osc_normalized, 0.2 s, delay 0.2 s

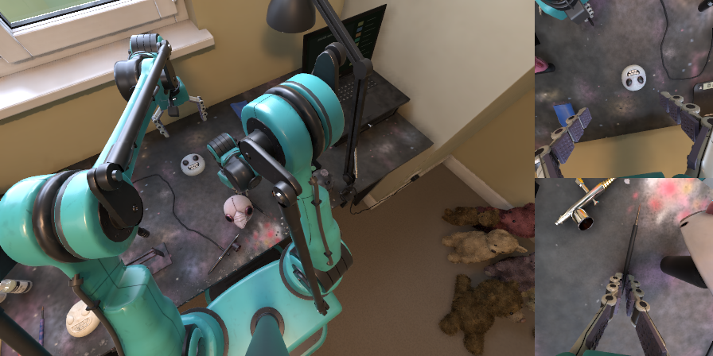R 364 -135 21, -16 -5 -99, -30 95 0, 7. L 590 -69 210, 0 0 -100, 0 100 0, 116. Camera 29 -35 787, 40 -25 -88, -53 -85 0

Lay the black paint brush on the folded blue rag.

[0.032, 0.004, 0.146, 0.000, 0.000, 0.000, 1.00, 0.000, 0.000, 0.000, 0.000, 0.000, 0.000, -1.00]
